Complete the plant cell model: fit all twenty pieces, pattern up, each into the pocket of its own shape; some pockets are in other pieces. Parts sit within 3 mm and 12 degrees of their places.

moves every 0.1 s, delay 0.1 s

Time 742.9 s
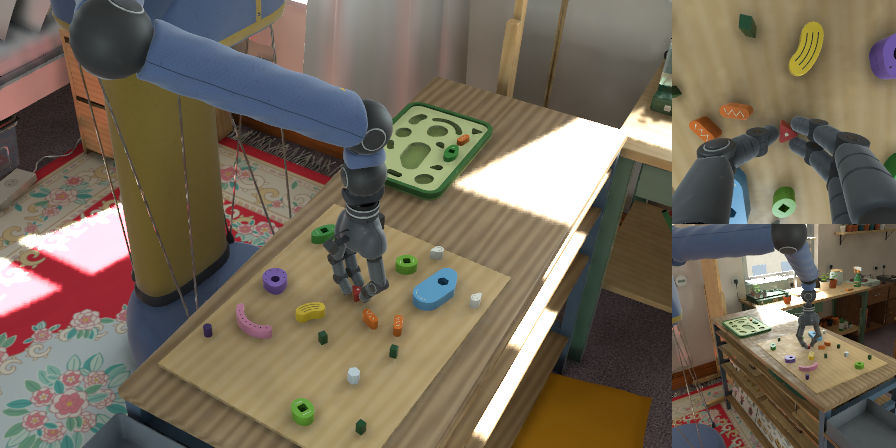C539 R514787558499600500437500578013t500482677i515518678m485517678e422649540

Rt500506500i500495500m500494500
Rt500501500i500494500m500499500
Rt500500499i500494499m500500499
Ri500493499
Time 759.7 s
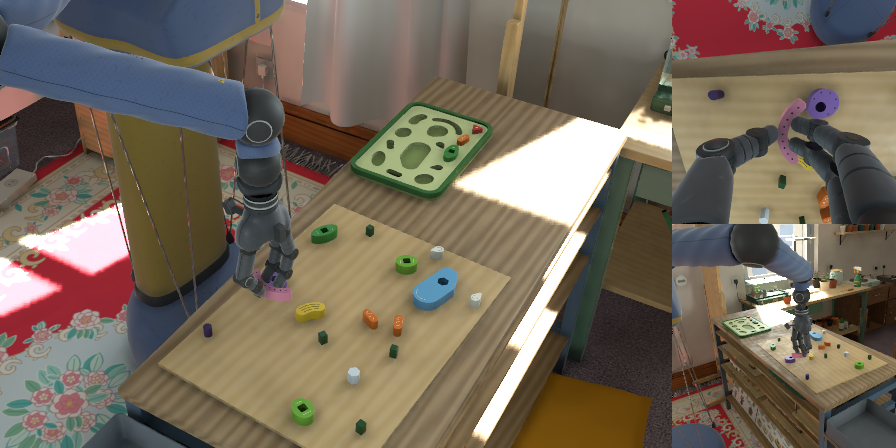C539 R473776551500600500560500580013t500482676i515518678m485517678e371652539

R538499558500468500500e550492496
R538500560500467500500e555490498
R538500561500466500500e557491500
R538500561500466500500e559493503
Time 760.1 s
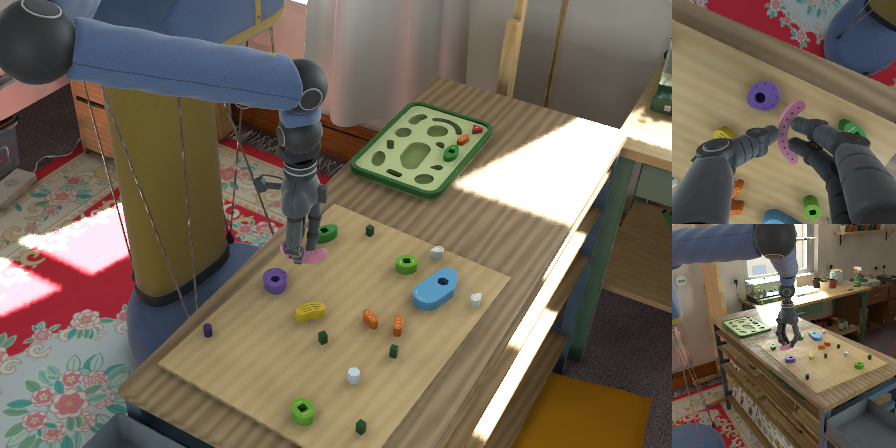C539 R488776576499600499516501599013t500482676i515518678m485517678e395650537

R538500560501466500500e564493508
R539500560501466500500e566493512
R539500560501466500500e565493515
R538500561500466500500e566494519
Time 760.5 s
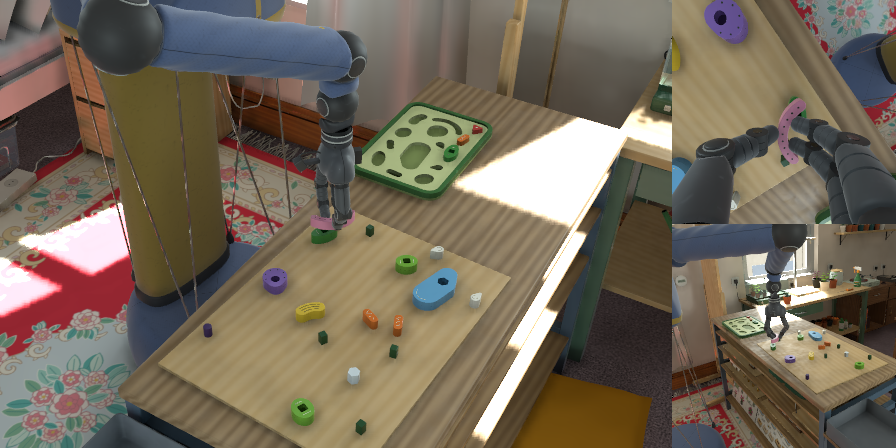C539 R504776601499600499466501594013t500482676i515518678m485517678e425648541

R539500561500466500500e565494522
R539500561501466500500e564494527
R539500561501466500500e563493531
R539500561500466500500e563493536
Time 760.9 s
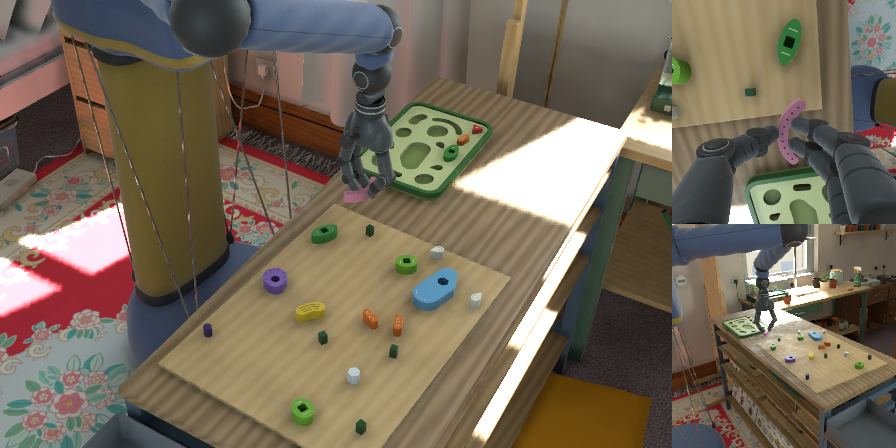C539 R521776627499600499424500565013t500482676i515518678m485517678e455647552

R538500562500465500500e560494539
R538500560501466500500e554494540
R539499561501466500500e552492543
R539500561501466500500e551493548
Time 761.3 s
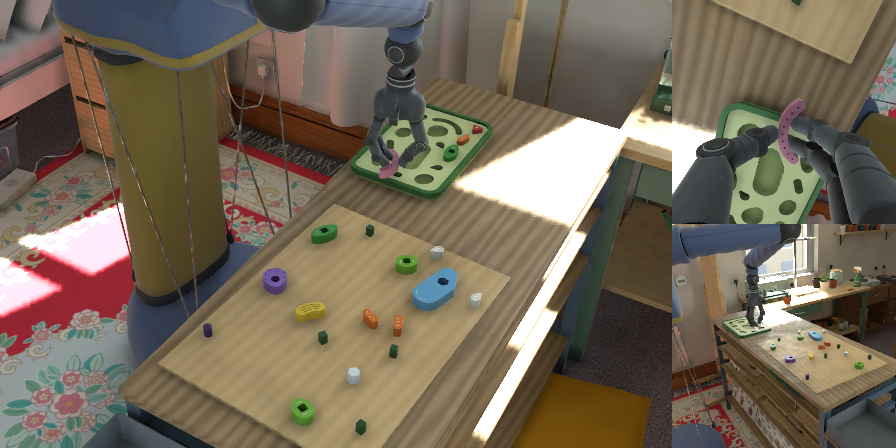C539 R537776653499600499402499519013t500482676i515518678m485517678e483646570

R538501560500466500500e547494549
R538500560500466499500e544493552
R536500558501467500500e538490551
R535500555501469500500
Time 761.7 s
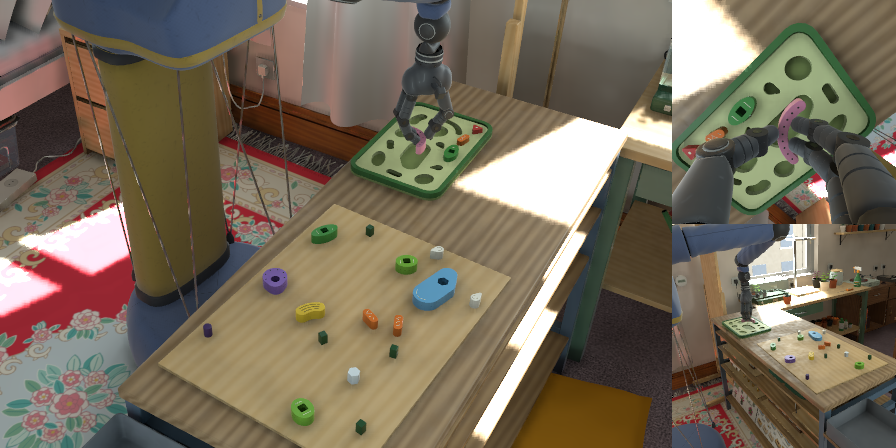C539 R553776679499600498405498469013t500482676i515518678m485517678e505645593

R532501550501474499500
R528501544500480499500
R524502539500486499500
R520503533500491499500
